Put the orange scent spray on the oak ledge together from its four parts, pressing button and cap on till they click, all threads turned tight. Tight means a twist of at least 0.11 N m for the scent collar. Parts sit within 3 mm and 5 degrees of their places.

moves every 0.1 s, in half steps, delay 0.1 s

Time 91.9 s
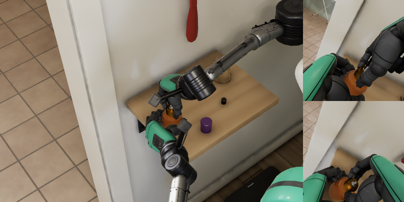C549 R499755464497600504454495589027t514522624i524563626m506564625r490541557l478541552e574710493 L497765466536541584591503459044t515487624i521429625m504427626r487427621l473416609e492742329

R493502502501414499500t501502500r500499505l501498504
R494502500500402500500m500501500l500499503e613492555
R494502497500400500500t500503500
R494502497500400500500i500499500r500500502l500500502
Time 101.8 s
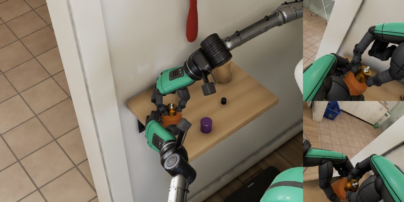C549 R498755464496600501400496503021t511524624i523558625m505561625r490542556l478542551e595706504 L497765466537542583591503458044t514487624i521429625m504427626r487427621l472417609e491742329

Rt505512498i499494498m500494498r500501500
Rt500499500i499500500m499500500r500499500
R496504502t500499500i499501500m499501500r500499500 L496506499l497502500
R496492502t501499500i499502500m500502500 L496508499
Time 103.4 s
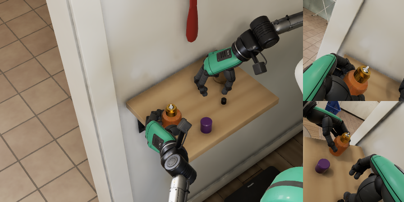C549 R532760484494600501400494502038t515520625i524573625m506572625r490540565l479539560e636706505 L497765466536542583591504459044t515487624i521429625m504427625r488427621l473418609e492742329

R528538517
R510524509
R502512504500500500500
hold
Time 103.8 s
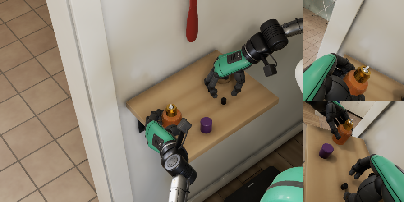C549 R537764486494600500400494501037t515521625i524573625m506572625r490540566l479539560e641707504 L497765466536542583591504459044t515487624i521429625m504427625r488427621l473418609e492742329

hold
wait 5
R497510497t500506500i500496500m500495500
R496516496
R496526496t500506500i500496500m500495500
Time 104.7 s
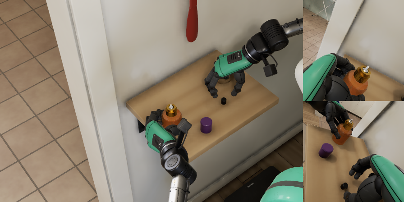C549 R537765486494600500400494501035t515522625i524572625m506571625r490540566l479539560e642707504 L497765466536542583591504459044t516487624i521429625m504427625r488427621l473418609e492742329

R494530497t500505500i500496500m500495500
R496528499t500505500i500496500m500495500
R496522499t500505500i500495500m500495500
Rt500505500i500495500m500495500
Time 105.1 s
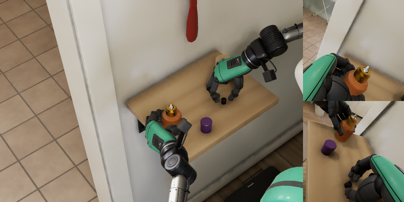C549 R537769486494600500400494501021t515529625i524566625m506564625r490540566l479539560e641708504 L497765466536542583591504459044t516487624i521429625m504427625r488427621l473418609e492742329

R496508499t500505500i500495500m500495500
Rt500505500i500495500m500495500
Rt500505500i500495500m500495500
Rt500502499i500499500m500499499
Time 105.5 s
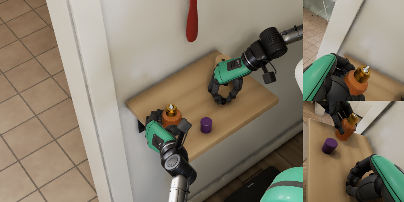C549 R537771486494600500400494501010t515535625i524561625m506558626r490540566l479539560e641708504 L497765466536542583591504459044t516487624i521429625m504427625r488427621l473418609e492742329

Rt500507497i499498499m500498498r500500499l500500499
Rt501511496i499496498m500496497r500500497l501500497
R496498499
R494486497i499495498r500500497l501500497
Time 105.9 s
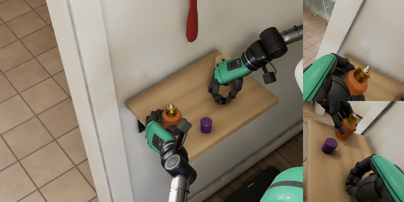C549 R537771486494600500400494501008t515536624i524560625m506557625r490540565l479539558e641708504 L497765466536542583591504459044t516487624i521429625m504427625r488427621l473418609e492742329

R488470495500498500500r500500497
R480456490500496500500r500500497l500500498
R464446480499494499500r500500497l500500498
R448442471500494497500e480480506
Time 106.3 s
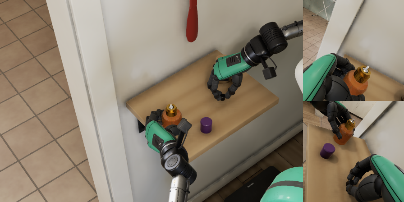C549 R535765485494600500400494500007t515536624i524560625m506557625r490540561l479539555e640707504 L497765466536542583591504459044t516487624i521429625m504427625r488427621l473418609e492742329

R432442465500494497500m500496499r500501497l500501498
R423448459500494500500
R420456457 Lt500470493i499516496m500510496r501505499l497501500
R419464455500496500500r499501499l500501499
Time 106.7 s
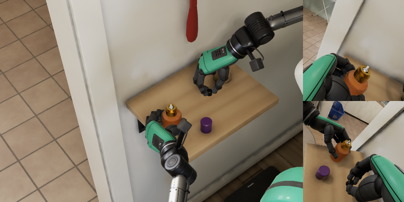C549 R524753478495600500400495496007t515536624i523560625m506557625r490541558l479540553e626704507 L497765466536542583591504459044t516487624i521429625m504427625r488427621l473418609e492742329

R416468455500496500500
R415474454500494500500
R423484459r500501499l500501499e456488495 Lt500470494l498502501
R439496469499496501500
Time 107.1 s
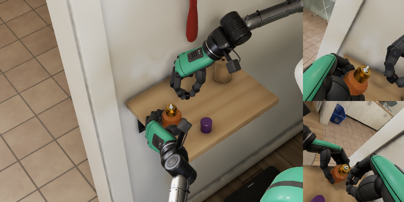C549 R508745469495600499400495493007t515536624i523560625m506557625r490541557l478541552e607702507 L497765466536542583591504459044t515487624i521429625m504427625r488427621l473418609e492742329

R461504483
R480506492 Ll497499500
hold
hold
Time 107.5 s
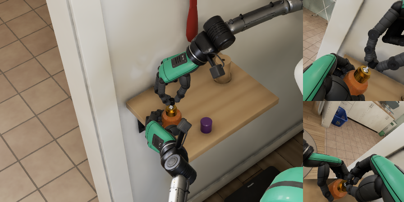C549 R500745464495600499401495491007t515536624i523560625m506557625r490542556l478542551e598702505 L497765466536542583591504459044t515487624i521429625m504427625r488427621l473418610e492742329

hold
R493508505t501514495i499493498m499494497r500501500
R492512506t502517494m499493496
R492512506i499492497
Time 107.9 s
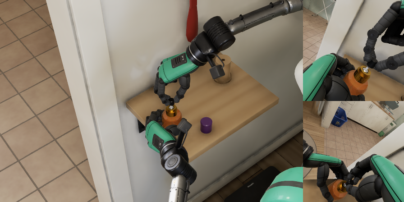C549 R500745465494600499401494491006t515538624i524560625m506556624r490543556l478542551e598702505 L497765466536542583591503459044t515487624i521429625m504427625r488427621l473418610e492742329

R494510503i498491497
R496510502t501514495i498490497m500495499
R496514502
R496516502i498488496m500497499
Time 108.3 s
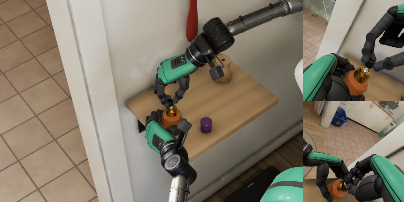C549 R500746465494600499401494491004t516539624i524561626m505554624r490543556l478542551e598702505 L497765466536542583591503459044t515487624i521429625m504427625r488427621l473418610e492742329

R496520502
R496522499
R496526499
R497526500
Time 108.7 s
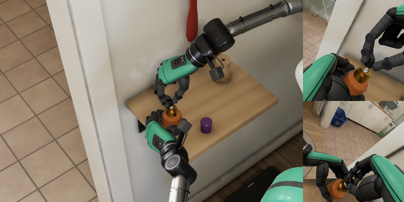C549 R499747465493600499401493491003t515540623i525561625m505555624r490543556l478542551e598703505 L497765466536542583591504459044t515487624i521429625m504427625r488427621l473418610e492742329

hold
R497518500
R497512500t504511496
R497508500
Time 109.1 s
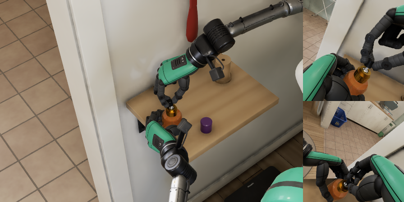C549 R499747465493600499401493491003t514540623i525561625m505555624r490543556l478542551e598703505 L497765466536542583591504459044t515487624i521429625m504427625r488427621l473418609e492742329

R496506502
hold
Rt503512496i496488496
hold
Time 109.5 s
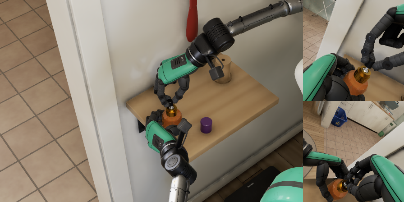C549 R499747465494600499401494491003t515540623i525561625m505555624r490543556l478542551e598703505 L497765466536542583591503459044t515487624i521429625m504427625r488427621l473418610e492742329

hold
R496506499
R496502499i498487495m501498499
R497500500
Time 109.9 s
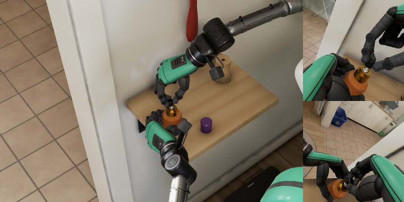C549 R500746465494600499401494491004t516539624i523561626m505554624r490543556l478542551e598703505 L497765466536542583591503459044t515487624i521429625m504427625r488427621l473418610e492742329

R497500500
R497500500
Rt502514495m500499500
hold
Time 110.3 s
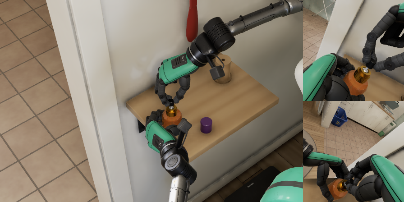C549 R500746465494600499401494491004t516539624i524561625m506554624r490543556l478542551e598703505 L497765466536542583591503459044t515487624i521429625m504427625r488427621l473418610e492742329

hold
R496504502
hold
R496506502
R496508502
R496510502
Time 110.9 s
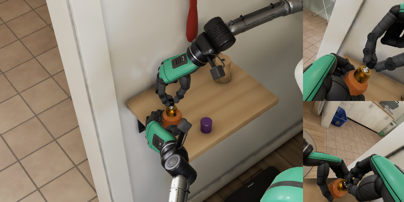C549 R500746465494600499401494491004t516539624i524561625m506554624r490543556l478542551e598703505 L497765466536542583591503459044t515487624i521429625m504427625r488427621l473418610e492742329

R494510500
hold
hold
Lm500509497l496500500
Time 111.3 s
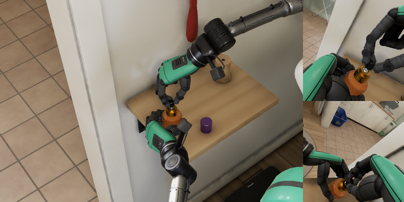C549 R500747465494600499401494491004t516539624i524561625m506554624r490543556l478542551e598703505 L497765466536542583591503459044t515487624i521429625m504427625r488427621l473418609e492742329

hold
Rt501513495i497486495
R496506502
R496512502
R496516502i498487495m501500500
R494518503
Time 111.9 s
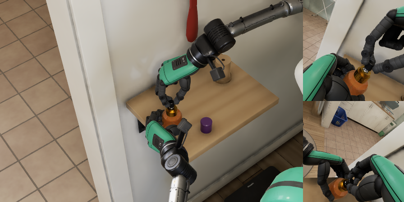C549 R500747465494600499401494491004t516539624i523561625m506554624r490543556l478542551e598703505 L497765466536542583591504459044t515487624i521429625m504427625r488427621l473418609e492742329

R496518502
hold
R496512502
R496506502
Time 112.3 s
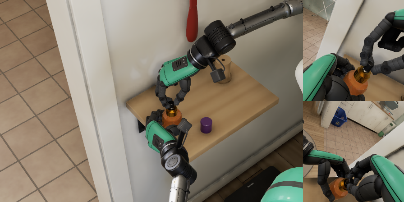C549 R500748465493600499401493491004t516539624i524561625m506554624r490543556l478542551e599704505 L497765466536542583591504459044t515487624i521429625m504427625r488427621l473417609e492742329

R496502502
R494498500
hold
hold
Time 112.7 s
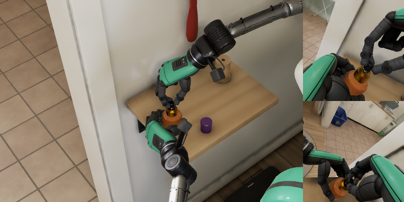C549 R500748465494600499401494491004t516539624i524561625m506554624r490543556l478542551e598704505 L497765466536542583591504459044t515487624i521429625m504427625r488427621l473417609e492742329

hold
Rt500506498i498493498
R496502502t500501500i500499500
Rt500499500i500501500m500501500
R496498502t500499500i500501500m500502500
R494488500t500498500i500501500m500503500e539486508
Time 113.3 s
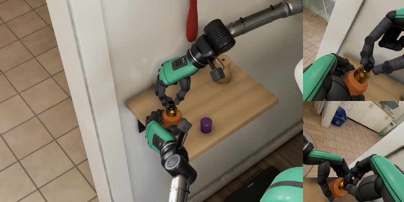C549 R500747465494600499401494491006t516538624i525563626m507555624r490543556l478542551e598704505 L497765466536542583591504459044t515487624i521429625m504427625r488427621l473418609e492742329

R496476499500498500500t500497500i500502500m500503500
R505464488501484499500t500490500i499508499m500511500r500498503l501498502
R520462481501470499500t499485501i499513500m500516501r500497504l500499502
R543484477501462499500t499482500i499516500m500519501r500498506l500498505
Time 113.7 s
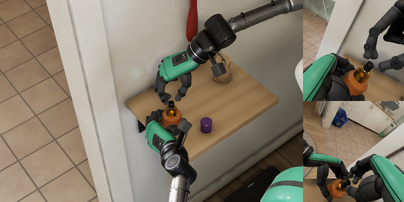C549 R501743464494600499401494488016t516533624i525567626m506560624r490542557l478541552e599701505 L497765466536542583591504459044t515487624i521429625m504427625r488427621l473418609e492742329

R564516480500460497500t499485500i500512500m500514501l500500504
R569552490501460496500i500505500m500508500l500500502
R561572502501460496500i500499500r500500502l500500502
R547582508500460497500i500499500r500500502
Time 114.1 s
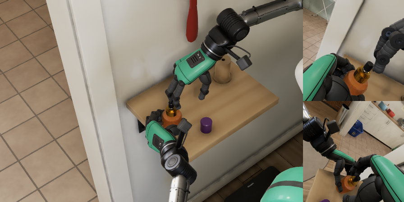C549 R513743461496600499408495462053t515514624i524583626m507580625r490540563l478540556e608703507 L497765466536542583591504459044t515487624i521429625m504427625r488427621l473418609e492742329

R537576510500462497500i500499500r500500502
R523564508500466497500r500500502l501500501e557514500
R512548505500474497500l501500501
R502528504500486497500
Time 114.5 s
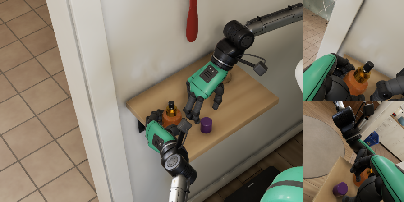C549 R522758462497600499421497439054t515513624i524581626m507581625r490540565l478540558e615708507 L497765466536542583591504459044t515487624i521429625m504427625r488427621l473418609e492742329

Rl500499501
R496504502500498500500
hold
hold
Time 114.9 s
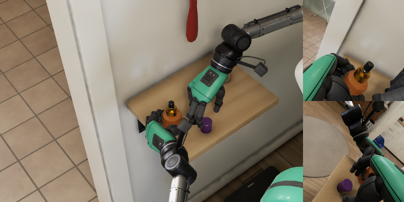C549 R523761463498600499425498434054t515513624i524581626m507581625r490540566l478539559e615709507 L497765466536542583591504459044t515487624i521429625m504427625r488427621l473418609e492742329

hold
R491510498t500505500i500495500m500495500
R490518496 Lt499470493m500509498r500504499l497501500
R490528496t500505500i500495500m500495500
R492532500t500504500i500494500m500495500
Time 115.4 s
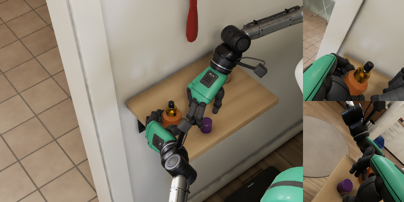C549 R522762462498600499425497434047t515516624i524577626m507577625r490540566l478539559e614710507 L497765466536542583591504459044t515487624i521429625m504427625r488427621l473418609e492742329

R494530500t500504500i500494500m500495500
R494524500t500504500i500494500m500495500
R496514499t500504500i500494500m500495500
R496508499t500504500i500494500m500495500
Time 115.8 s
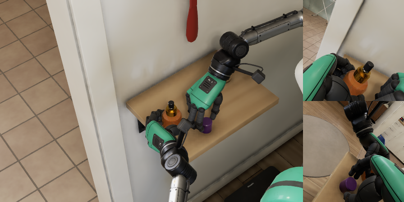C549 R522767462498600499425498434035t515521624i524570626m507571625r490540566l478539559e613712507 L497765466536542583591504459044t515487624i521429625m504427625r488427621l473418609e492742329

Rt500504500i500494500m500495500
Rt500501500i500498500m500495500
Rt500499500m500495500
Rt501504499i499496499m500499499
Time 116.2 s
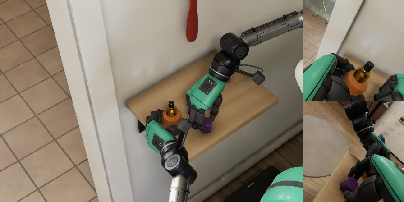C549 R522768462498600499425497434028t515523625i524565626m507565625r490540566l478539559e613712507 L497765466536542583591503459044t515487624i521429625m504427625r488427621l473418609e492742329

Rt501512497i499493498m500498498r500500498l501500499
R494498500499504499500t501516497i499492498m500496498r500500497l501501497
R494488500499510499500t501514497r500500497
R494470500500518500500r500500497l501500497
